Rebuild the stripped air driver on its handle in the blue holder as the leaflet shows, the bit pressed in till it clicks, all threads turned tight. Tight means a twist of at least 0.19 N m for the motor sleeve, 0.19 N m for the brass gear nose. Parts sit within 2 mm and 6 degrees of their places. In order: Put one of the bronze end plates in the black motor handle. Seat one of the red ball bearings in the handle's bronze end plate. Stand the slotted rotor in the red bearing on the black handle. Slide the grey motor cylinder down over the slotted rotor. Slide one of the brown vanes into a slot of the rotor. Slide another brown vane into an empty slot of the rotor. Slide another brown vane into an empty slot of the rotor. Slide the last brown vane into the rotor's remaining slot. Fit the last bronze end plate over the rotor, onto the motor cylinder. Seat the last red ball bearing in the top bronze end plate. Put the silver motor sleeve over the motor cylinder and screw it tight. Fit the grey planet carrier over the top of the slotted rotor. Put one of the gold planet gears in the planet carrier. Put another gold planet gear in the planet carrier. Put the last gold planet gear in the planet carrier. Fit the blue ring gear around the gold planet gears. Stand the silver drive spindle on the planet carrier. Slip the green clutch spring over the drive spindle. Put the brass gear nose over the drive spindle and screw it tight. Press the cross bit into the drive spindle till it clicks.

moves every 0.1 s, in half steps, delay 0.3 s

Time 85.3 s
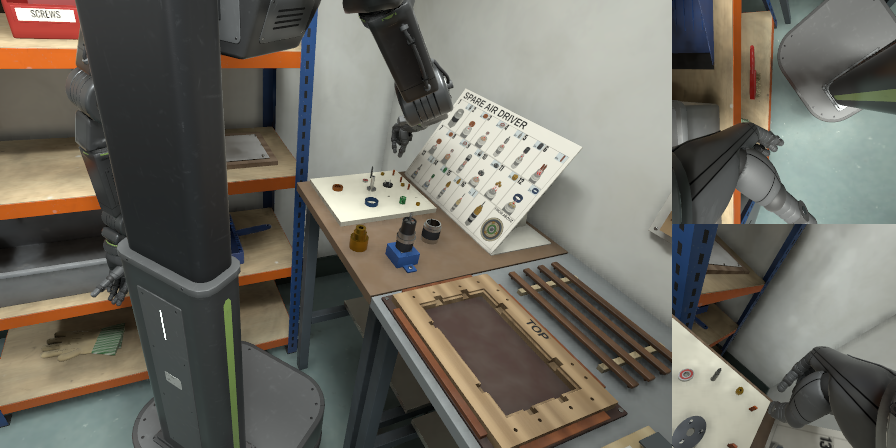C533 R557620536500600500462500592006t512526604i513553605m505537562r492534555l482533550e548553448 L381686435465558427488419442080t513510603i518411604m503410605r489410602l476412586e395568450

R500538500e503544499 L500540500e495542494
L498522499e495522494
R499506497 Le499508497
hold
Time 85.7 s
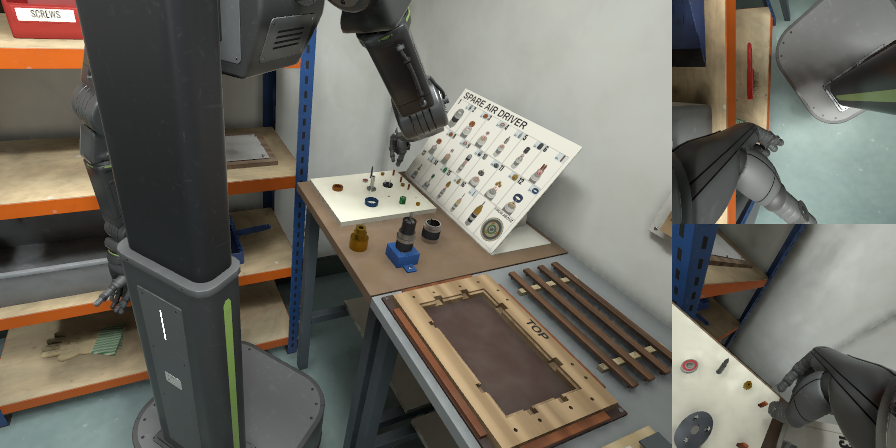C533 R557627536500600500462500592006t512526604i513553605m505537562r492534555l482533550e547560448 L381693435465558427488419442080t513510603i518411604m503410605r489410602l476412586e396575451

hold
hold
R499504496500498500500
R498510493500496500500
R498514493
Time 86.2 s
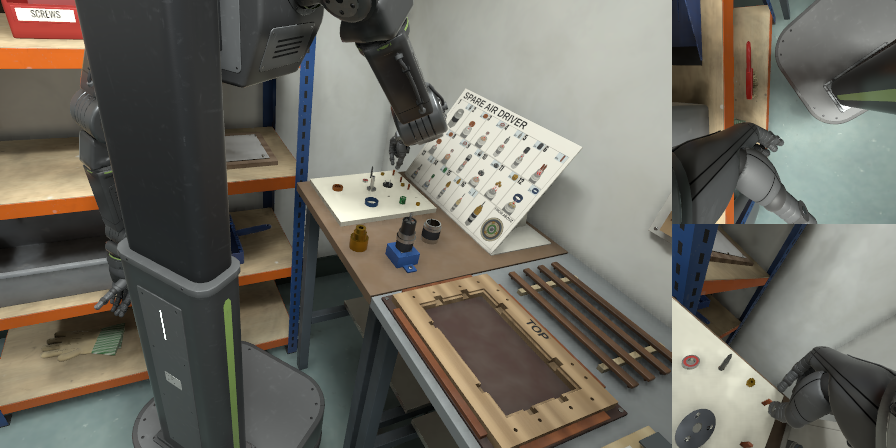C533 R557629536500600500462500592006t512526604i513553605m505537562r492534555l482533550e548563448 L381696435465558427488419442080t513510603i518411604m503410605r489410602l476412586e395578450

R499516496
R499516497
R501512498
hold
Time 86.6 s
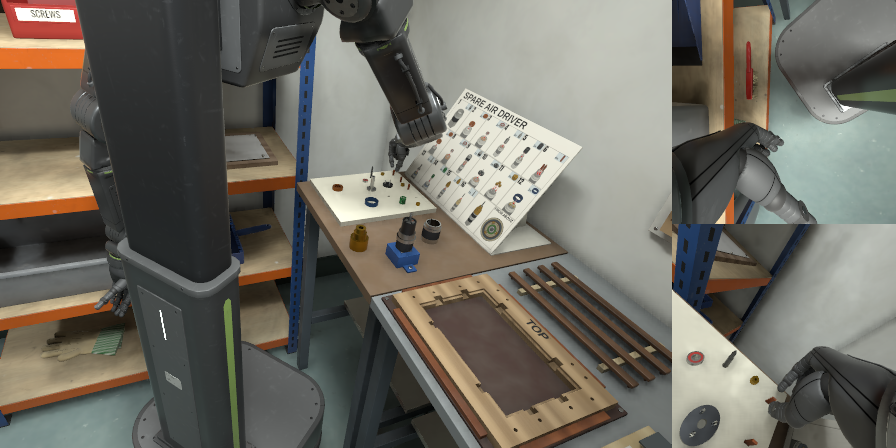C533 R557631535500600500460500592006t512526604i513553605m505537562r492534555l482533550e547563448 L381696435465558427488419442080t513510603i518411604m503410605r489410602l476412586e395578450

R501502498
hold
hold
hold
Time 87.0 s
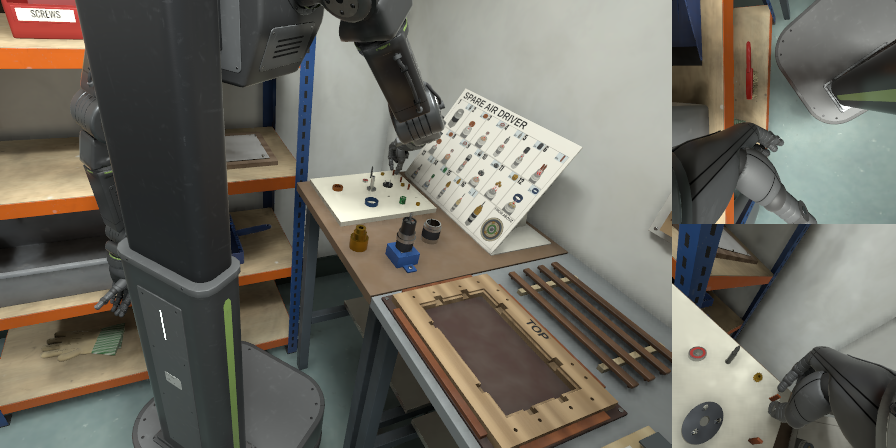C533 R557634535500600500460500592006t512526604i513553605m505537562r492534555l482533550e546563450 L381696435465558427488419442080t513510603i518411604m503410605r489410602l476412586e395578450

Rt500505500i500496500
hold
Ri500495500
Rt500504500i500495500
Rt500504500i501495500
Rt500504500i501495500
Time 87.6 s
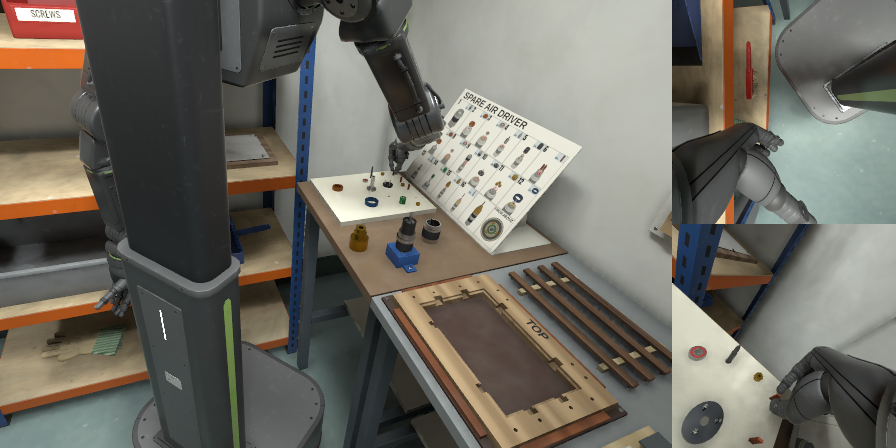C533 R557634535500600500460500592001t512530604i513550605m505537562r492534555l482533550e546563450 L381696435465558427488419442080t513510603i518411604m503410605r489410602l476412586e395578450

R498498499t500504500i501496499
Rt500502499
Rt501507497i501493497m500500498r500500498l501500499
Rm500500497l501500498
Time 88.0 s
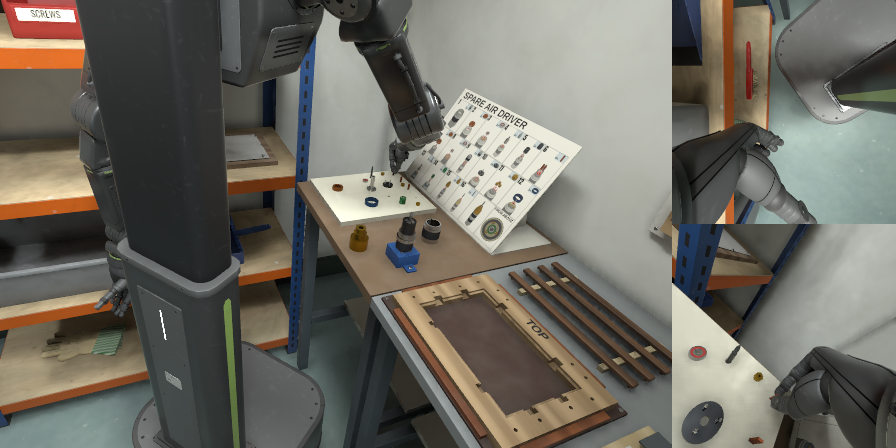C533 R557634535500600500460500592000t513533605i514546606m505537562r492534555l482533550e546563450 L381696435465558427488419442080t513510603i518411604m503410605r489410602l476412586e395578450

R499494497t501507497i501492497r500500497
R499484497t501507498m500500497l500500498
R499468496i501493498r500500498l500500498
R499450491503502497500m500500497r500500498
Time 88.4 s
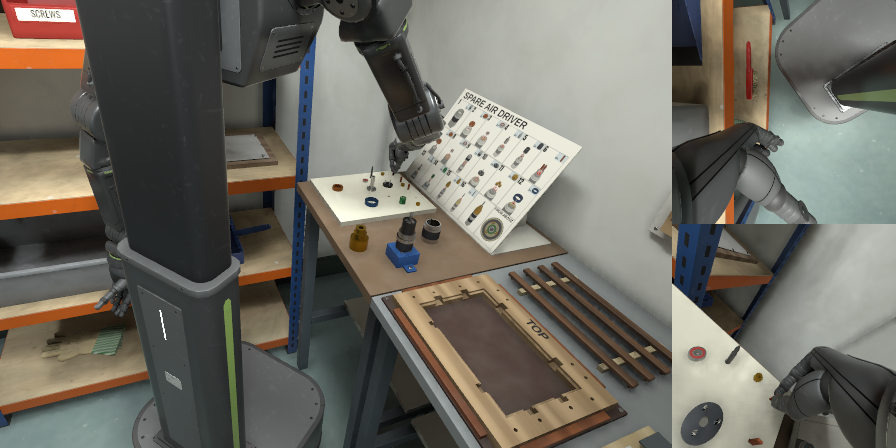C533 R557634535500600500460500592000t513534604i514544605m505537560r492534554l482533548e546563450 L381696435465558427488419442080t513510603i518411604m503410605r489410602l476412586e395578450

R497436476504504495500r500500498l500501498
R494428454506506494500
R492424426507508492500m500501498r500501498l500501498
R489428402509510492500
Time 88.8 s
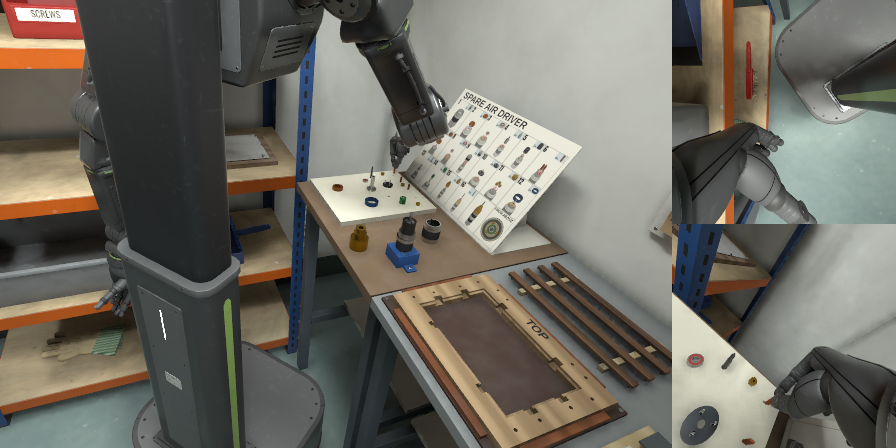C533 R557628535501600501461500592000t513534604i514544606m505537557r492533551l482533546e548564447 L381696435465558427488419442080t513510603i518411604m503410605r489410602l476412586e395578450

R486434384507510492500
R484442378507508492500
R484450373507508492500r500501499
R485456369507508492500
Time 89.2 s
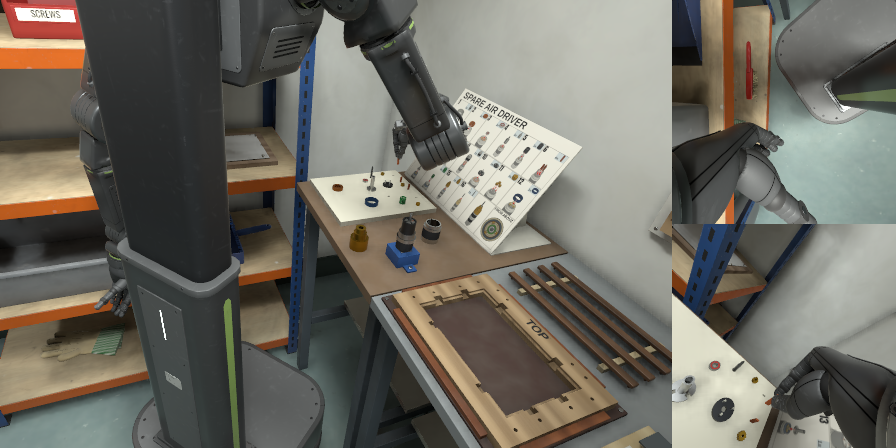C533 R556616523507600505466498594000t512534604i514544606m505538554r492534549l482534544e553567429 L381696435465558427488419442080t513510603i518411604m503410605r489410602l476412586e395578450

R485462367505508491500
R485466367504508493500e502452360
R484470365504508493500
R484474365504506493500
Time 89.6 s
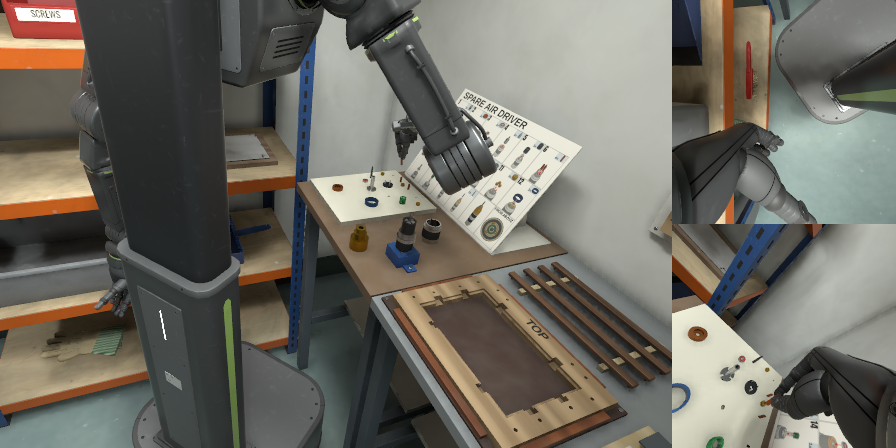C533 R554607501512599509470495595000t512534604i514544606m505538554r492535548l482534544e557565405 L381696435465558427488419442080t513510603i518411604m503410605r489410602l476412586e395578450

R484476365502506492500
R483478367502504494500e479404374
R483482367502504494500
R483488367502504494500
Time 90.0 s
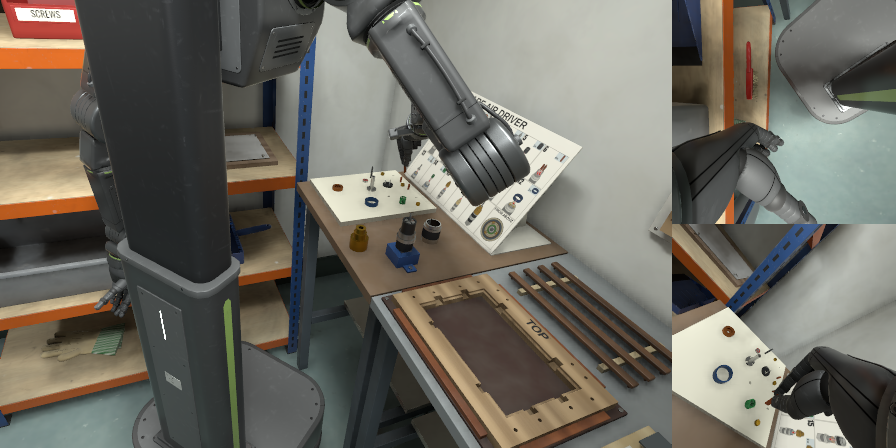C533 R552602479517598512475493596000t512534604i514544606m505538554r492535548l482534544e557555381 L381696435465558427488419442080t513510603i518411604m503410605r489410602l476412586e395578450

R485494369502504494500e415412391
R487500374500504494500e344462398
R492510386e294510422
R494524408e297536452
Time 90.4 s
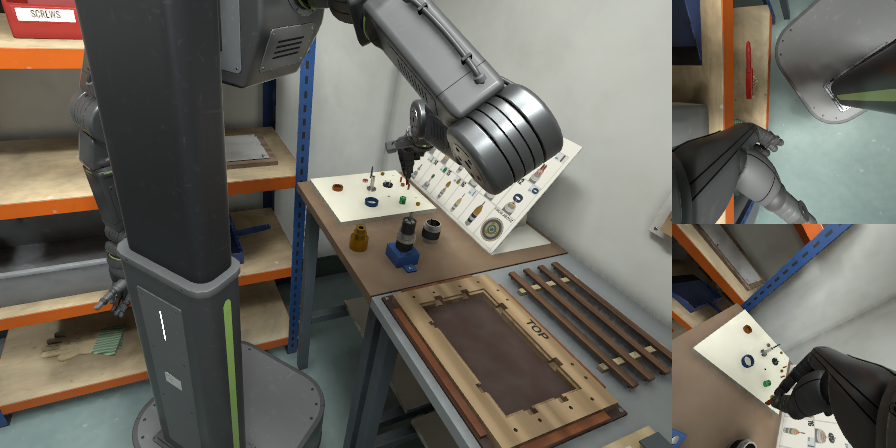C533 R549599457520597514477491597000t512534604i514544606m505538554r492535548l482534544e551539360 L381696435465558427488419442080t513510603i518411604m503410605r489410602l476412586e395578450

R493536435499502497500e345540487
R494542465e400540506
R500538487e441536513
Re471524512
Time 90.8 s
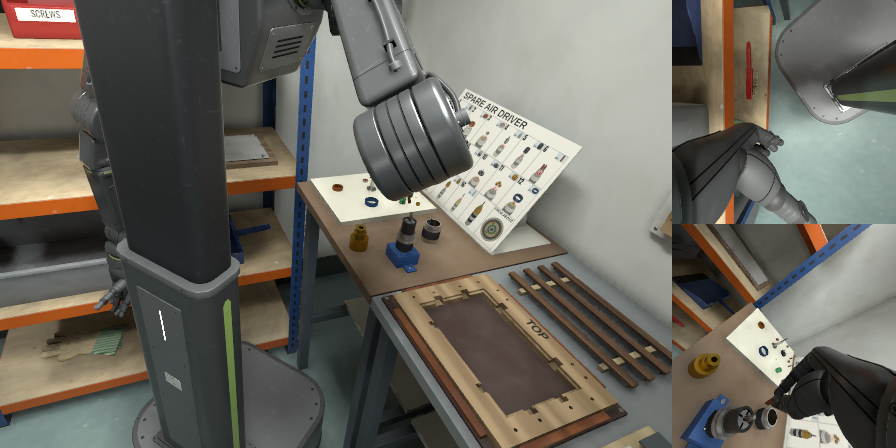C533 R548600440523596514478491597000t512534604i514544606m505538554r492535548l482534544e524536346 L381696435465558427488420442080t513510603i518411604m503410605r489410602l476412586e395578450

hold
R499502502500500500500
hold
hold
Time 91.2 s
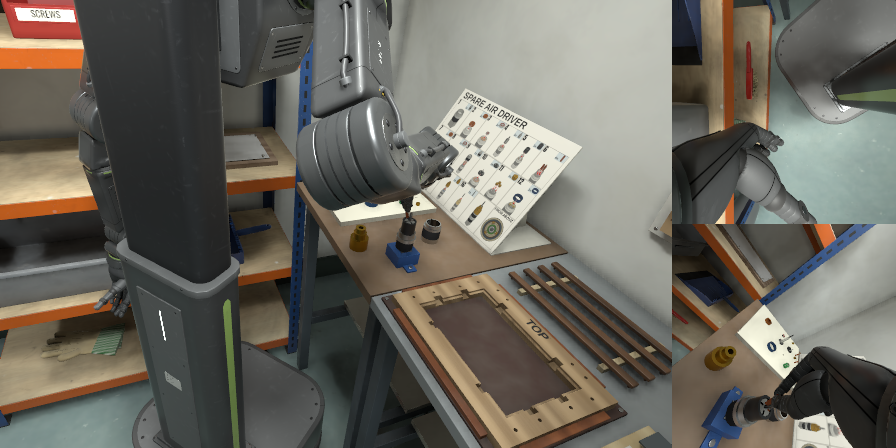C533 R548606435523596513479492597000t512534604i514544606m505538554r492535548l482534544e511542347 L381696435465558427488420442080t513510603i518411604m503410605r489410602l476412586e395578450

R501502503502502501500e495506503
R503504503503502503500e490510505
R503506503505502504500e486514506
R503506503505502506500e485514508
